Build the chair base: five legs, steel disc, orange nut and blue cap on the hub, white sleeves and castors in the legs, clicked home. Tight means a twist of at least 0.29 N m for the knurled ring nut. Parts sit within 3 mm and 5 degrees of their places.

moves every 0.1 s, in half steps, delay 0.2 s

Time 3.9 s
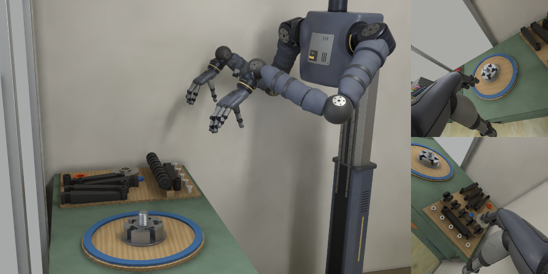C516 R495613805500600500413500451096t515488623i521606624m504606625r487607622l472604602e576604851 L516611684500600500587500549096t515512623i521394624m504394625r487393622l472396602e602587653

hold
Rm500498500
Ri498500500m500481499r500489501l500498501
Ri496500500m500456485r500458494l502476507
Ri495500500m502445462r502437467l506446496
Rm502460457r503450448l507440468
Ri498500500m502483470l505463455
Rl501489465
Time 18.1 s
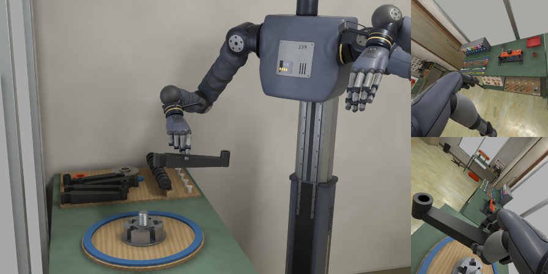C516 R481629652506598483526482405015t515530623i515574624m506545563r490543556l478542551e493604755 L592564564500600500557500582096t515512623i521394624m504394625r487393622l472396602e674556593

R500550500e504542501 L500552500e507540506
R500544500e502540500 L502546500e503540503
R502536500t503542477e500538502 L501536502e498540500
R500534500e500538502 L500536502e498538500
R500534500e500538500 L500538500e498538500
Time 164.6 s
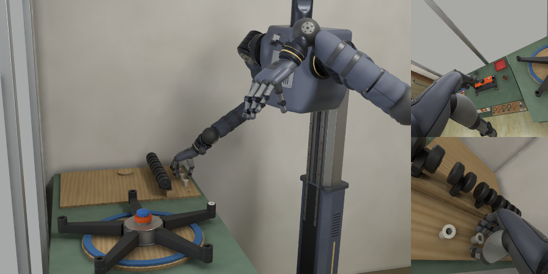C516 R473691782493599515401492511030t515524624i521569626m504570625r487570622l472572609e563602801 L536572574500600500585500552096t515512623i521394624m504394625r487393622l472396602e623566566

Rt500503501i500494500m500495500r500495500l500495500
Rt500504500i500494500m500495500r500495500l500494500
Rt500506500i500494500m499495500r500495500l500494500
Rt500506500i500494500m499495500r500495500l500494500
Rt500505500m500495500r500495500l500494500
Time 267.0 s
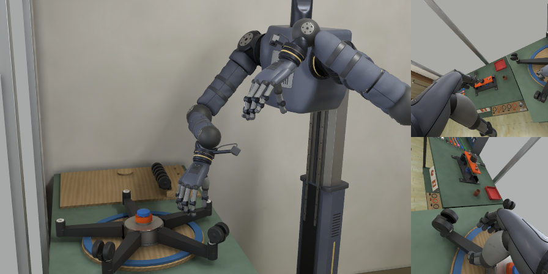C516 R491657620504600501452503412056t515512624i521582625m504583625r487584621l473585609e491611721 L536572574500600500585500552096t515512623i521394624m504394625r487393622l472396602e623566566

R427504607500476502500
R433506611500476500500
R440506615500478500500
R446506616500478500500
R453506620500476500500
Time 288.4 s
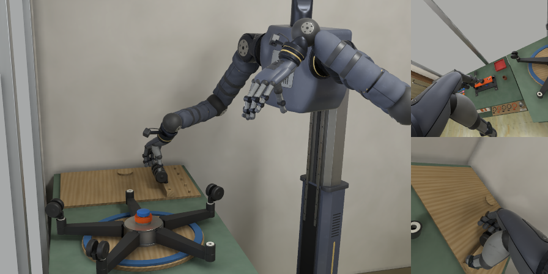C516 R447665733500600500435500576069t515505624i521589626m504589625r488589621l473590609e509612781 L536572574500600500585500552096t515512623i521394624m504394625r487393622l472396602e623566566

R499502615502538499500e520474542
R499504607502534499500e517474537
R500506582500526500500e514482526
R503506554500518500500
R501502527502510500500
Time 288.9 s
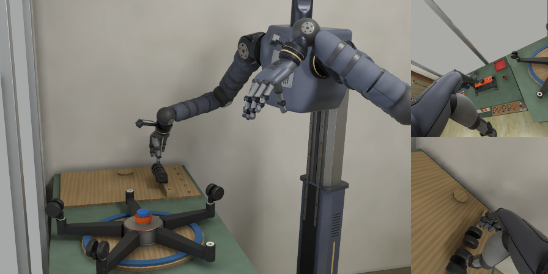C516 R447665767500600500468500595069t515505624i521589626m504589625r488589621l473590609e516606794 L536572574500600500585500552096t515512623i521394624m504394625r487393622l472396602e623565566

hold
hold
hold
R500518498500496500500t500505500i500497500m500496500r500495500l500495501
R503538497500494500500m500495500
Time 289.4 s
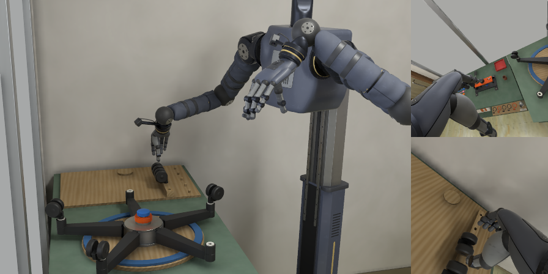C516 R447666773500600500474500597069t515505624i521589626m504589625r488589621l473590609e517604796 L536572574500600500585500552096t515512623i521394624m504394625r487393622l472396602e623566566

R503546497t500505500i500496500m500495500
R501544496500498500500i500496500
R500536498t500511500i500495500m500497500
R500524500t499500500i500498500m500499500
R500512500t500498500
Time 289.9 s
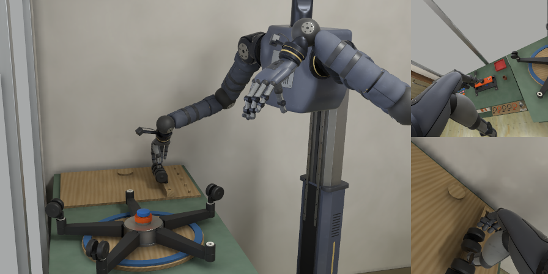C516 R447675772500600500472500596058t515511624i521584626m504583625r488584621l473585610e518607794 L536572574500600500585500552096t515512623i521394624m504394625r487393622l472396602e623566566

Rt500495500m500501500
Rt500497500
hold
Rt500498500
Rt500498500
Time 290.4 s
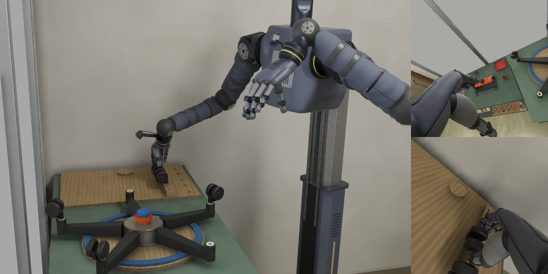C516 R447678772500600500471500596056t515512624i521582626m504583625r488584621l473585610e518609792 L536572574500600500585500552096t515512623i521394624m504394625r487393622l472396602e623566566

hold
hold
R500498500
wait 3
Rt500505500i500496500m500495500r500495500l500497500
hold
Rt500505500i500495500m500495500r500495500l500497500
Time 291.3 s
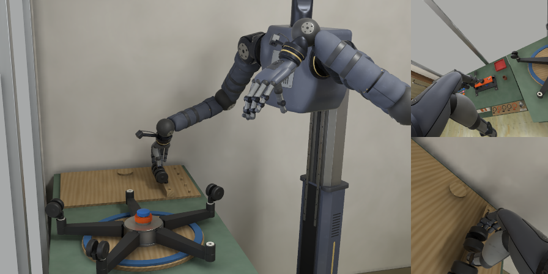C516 R447678772500600500471500596057t515510624i521582626m504583625r488584621l473585610e518609792 L536572574500600500585500552096t515512623i521394624m504394625r487393622l472396602e623566566

Rt500504500i500495500m500495500r500495500l500497500
Rt500499500i500494500m500499500r500495500
Rt500506499i500496499m500498499r500494500l500493500
Rt501521496i500491498m500495498r500498500
Rt503534491i500485496m500492497r500497500
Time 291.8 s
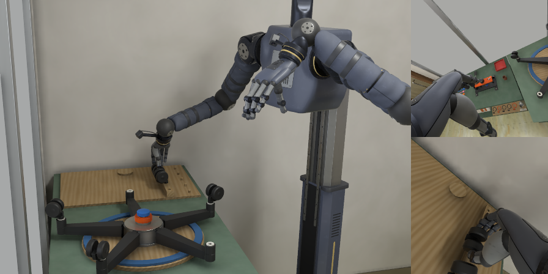C516 R447678772500600500471500596048t515514625i521576626m504577626r488577621l473580610e518608793 L536572574500600500585500552096t515512623i521394624m504394625r487393622l472396602e623566566

R500488500t503536490i500482496m500491498r500496499
R500466500t502535490i499480496m501489498r500495499l500498500
R501444494500498500500m501488498e495478521
R506430483500494500500
R513428458500484500500
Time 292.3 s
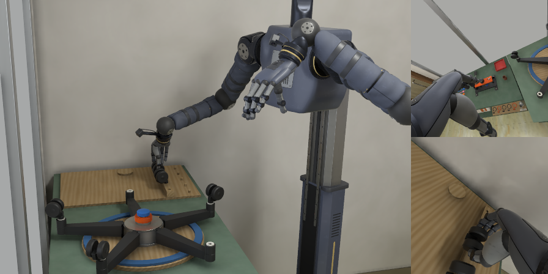C516 R447675772500600500471500596044t516517624i521576625m504577625r487577622l473574610e518608794 L536572574500600500585500552096t515512623i521394624m504394625r487393622l472396602e623566566

R526438424498472500500
R534452397498464500500e489500495
R537464386500460502500e484508483
R538474384500456500500e482518473
R538482384498456500500e480526464
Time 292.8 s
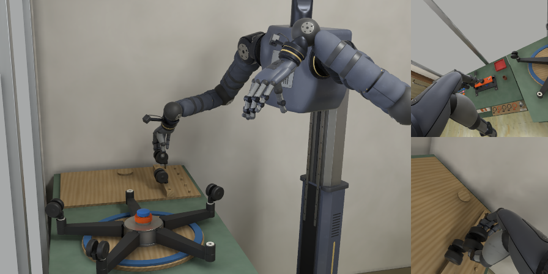C516 R453658757500600499453500588044t516517624i520576625m504576626r487576622l473573610e516604796 L536572574500600500585500552096t515512623i521394624m504394625r487393622l472396602e623566566

R538486382498456500500e480528456
R538490382498456500500e480530448
R538492382498456500500e481532444
R538494382496456499500e480532439
R538496382496456499500e481530435
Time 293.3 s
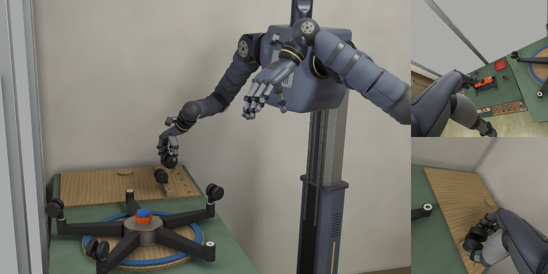C516 R463653728499600499424500565044t516517624i520576625m504576626r487576622l473573610e511611785 L536572574500600500585500552096t515512623i521394624m504394625r487393622l472396602e623565566

R538498382498456500500e483526430
R538500382498458500500e486524426
R538500382498458500500t500535489i500480495m500489497r501495499e486520426
R540500382496456499500e486516426
R540502382496456499500e488512425
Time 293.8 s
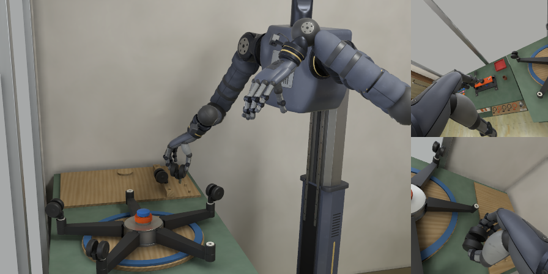C516 R475652692501600498403501525044t516517624i520576625m504576626r487576622l473573610e507619766 L536572574500600500585500552096t515512623i521394624m504394625r487393622l472396602e623566566

R538504382498456500500e489508423
R538504382498456500500e489504421
R538504382496456499500e491500423
R538506382496456499500e493496422
R538506382498456500500e494492420
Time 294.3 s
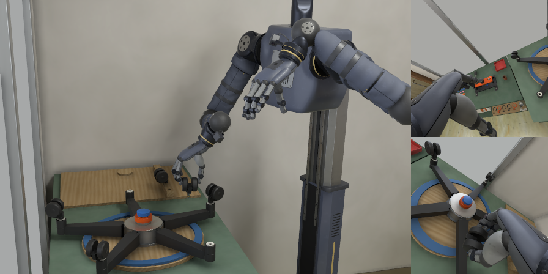C516 R486653660502600497401501484044t515517624i521576625m504577625r488576622l473573610e504622745 L536572574500600500585500552096t515512623i521394624m504394625r487393622l472396602e623565566

R538508384499456498500e496488418
R538510384499458498500e498484419
R538510382497458497500e500480418
R536510385497458497500e504476419
R534512391497460497500e496464418
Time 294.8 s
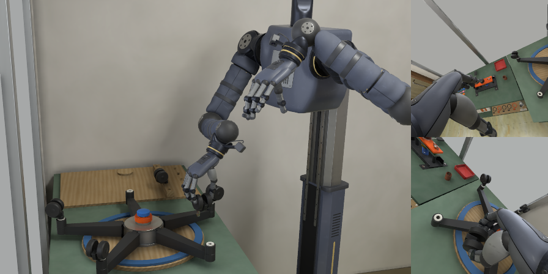C516 R498655628504600498416502445044t515517624i521576625m504577625r488577622l473573610e503619722 L536572574500600500585500552096t515512623i521394624m504394625r487393622l472396602e623566566

R530512408498466500500e483454428
R521510433498476500500e481456446
R510508461499486498500e488470468
hold
R500500500
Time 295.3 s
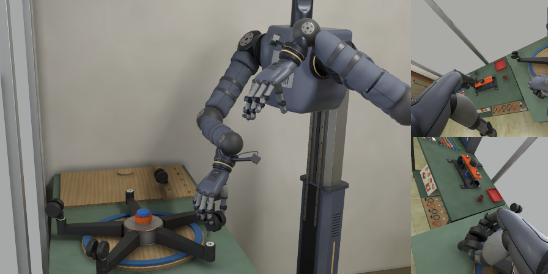C516 R507658601505600499439502420044t515517624i521576625m504577625r488577622l473573610e501609701 L536572574500600500585500552096t515512623i521394624m504394625r487393622l472396602e623566566

hold
hold
R500508500502500500500t503548480i500472492m501485495r501493498e499496496
R500518500504502501500t504552476i499470490m501483494r501492498e496490491
R500518500t505555474i499467489m501480494l500497500e496490491
